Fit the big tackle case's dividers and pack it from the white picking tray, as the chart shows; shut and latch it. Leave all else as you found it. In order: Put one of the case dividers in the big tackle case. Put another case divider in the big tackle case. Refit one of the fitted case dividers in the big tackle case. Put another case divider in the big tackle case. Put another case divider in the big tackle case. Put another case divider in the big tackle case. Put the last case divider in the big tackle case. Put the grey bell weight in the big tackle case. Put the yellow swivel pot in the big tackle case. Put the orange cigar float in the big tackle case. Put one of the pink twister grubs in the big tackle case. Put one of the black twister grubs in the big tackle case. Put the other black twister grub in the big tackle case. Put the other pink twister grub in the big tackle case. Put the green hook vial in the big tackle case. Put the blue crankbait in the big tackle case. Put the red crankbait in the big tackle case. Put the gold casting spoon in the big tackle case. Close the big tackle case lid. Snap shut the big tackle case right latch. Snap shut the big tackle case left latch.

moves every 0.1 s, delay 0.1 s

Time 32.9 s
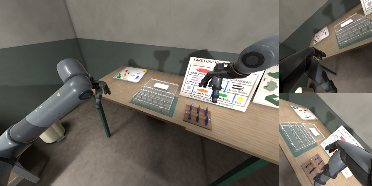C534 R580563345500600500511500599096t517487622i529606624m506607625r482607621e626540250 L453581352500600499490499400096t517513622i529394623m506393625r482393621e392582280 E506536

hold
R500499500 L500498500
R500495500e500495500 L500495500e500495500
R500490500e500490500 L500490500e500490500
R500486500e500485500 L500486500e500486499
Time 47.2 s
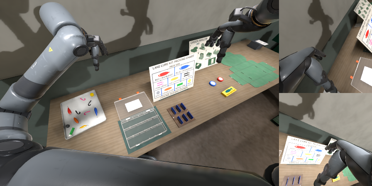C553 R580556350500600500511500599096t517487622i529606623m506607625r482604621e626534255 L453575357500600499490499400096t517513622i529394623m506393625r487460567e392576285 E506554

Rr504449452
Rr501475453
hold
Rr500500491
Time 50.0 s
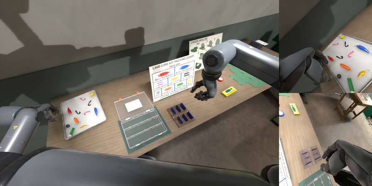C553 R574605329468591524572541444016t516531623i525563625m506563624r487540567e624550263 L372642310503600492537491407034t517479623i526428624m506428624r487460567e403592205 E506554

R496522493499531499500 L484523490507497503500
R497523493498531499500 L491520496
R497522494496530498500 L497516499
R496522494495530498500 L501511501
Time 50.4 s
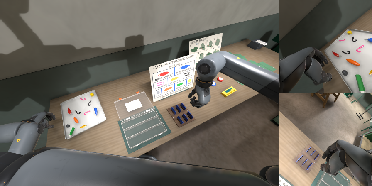C553 R573614326483592535540539417016t516531623i525563625m506563624r487540567e623556264 L364652305499600503541503409034t517479623i526428624m506428624r487460566e410595200 E506554

R496523495495531499500 L501509501
R497523495495530500500
R498522495494529500500 L500502499
R498522496493530501500
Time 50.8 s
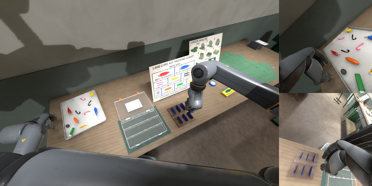C553 R572624323500595531500531405016t516531623i525563625m506563624r487540567e621563266 L364655305499600503541503409034t517479623i526428624m506428624r487460566e411596201 E506554

R498522497493530502500
R498522497493530503500
R499522498493529504500
R499522498494529505500
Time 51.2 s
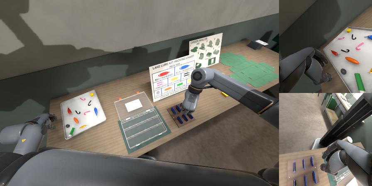C553 R572634321509598518458520412016t516531623i525563625m506563624r487540567e619569265 L364656305499600503541503409034t517479623i526428624m506428624r487460566e411596201 E506554

R499522497494529505500
R500522497494529506500 L500499500
R500522497495528507500
R500523497496524506500
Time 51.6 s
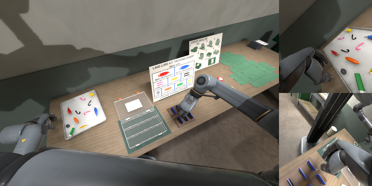C553 R571644320507600505423508437016t516531623i525563625m506563624r487540567e619575260 L364656305499600503541503409034t517479623i526428624m506428624r487460566e411596201 E506554

R500523498498516505500 L500500500
R500520498500508503500
R500515499500503501500
R499511500
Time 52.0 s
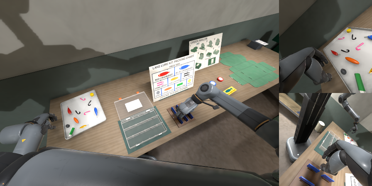C553 R571653319500600500409500459016t516531623i525563625m506563624r487540567e618580255 L364655305499600503541503409034t517479623i526428624m506428624r487460566e411596201 E506554

R500508500
R500505500
hold
hold
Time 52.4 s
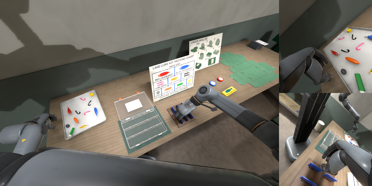C553 R571657319500600499409500459016t516531623i525563625m506563624r487540567e617582255 L364655305499600503541503409034t517479623i526428624m506428624r487460566e411596201 E506554

R504509499i500499500m500499500
R508519498t501501500
R508523497t501507499i500496499m500497499r500500498
R506520498t500501500i500499500m500499500r500500499
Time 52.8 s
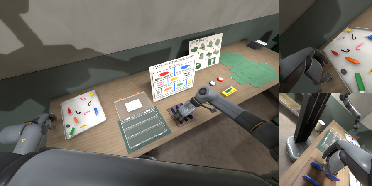C553 R573661318500600499409500459015t517531623i525563625m506562624r487540567e617583255 L364656305499600503541503409034t517479623i526428624m506428624r487460566e411596201 E506554

R504514499t500505499i500496499m500497499r500500499
R501509500t500497501i500501501m500501501r500500501
R500504500t500503499i500498499m500499499r500500501
Rt500498501i500501501m500501501
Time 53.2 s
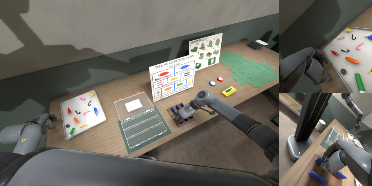C553 R574668318500600499409500459009t517535623i525560624m506560624r487540566e615585256 L364655305498600503541503409034t517479623i526428624m506428624r487460566e411596201 E506554

Ri500501500
Rt500502501i500497501m500496501
Rt500504500i499495500m500495500
Rt500505500i499494500m500494500
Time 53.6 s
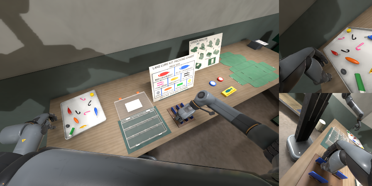C553 R574668318500600500409500459008t517535624i525559625m506559625r487540567e615586256 L364655305499600503541503409034t517479623i526428624m506428624r487460566e411596201 E506554

Rt500505500i499493500m500494500
Rt500505500m500495500
Rt500501499i500497499m500499499
Rt501507497i500496498m500497498r500500499
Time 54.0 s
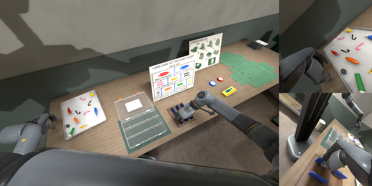C553 R574668318500600500409500459000t517538624i524554626m506554626r487540567e615586256 L364655305499600503541503409034t517479623i526428624m506428624r487460566e411596201 E506554

Rt502513495i500494497m500495497r500500497
Rt502518494i500495497m500494497
R500496500i500495497r500500497
R500490500t502519493i499493497m500494497r500500497
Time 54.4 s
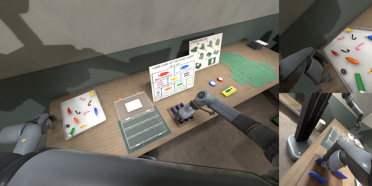C553 R574668318500600499409500459000t517538624i524551625m506552624r487540564e615586256 L364655305499600503541503409034t517479623i526428624m506428624r487460566e411596201 E506554

R497482500t502518494r500500497
R491474500r500500497
R478471501500499501500
R464474501m500493497r500501497
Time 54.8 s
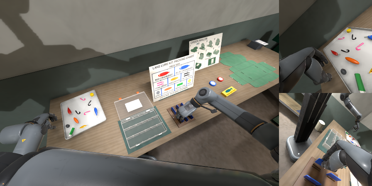C553 R572659318500600500409500459000t516538624i524551625m506552624r487540560e617583255 L364655305498600503541503409034t517479623i526428624m506428624r487460566e411596201 E506554

R453479502499499501500
R447485502499499502500
R446490502499499502500t503518493r500501499
R445493502499499502500
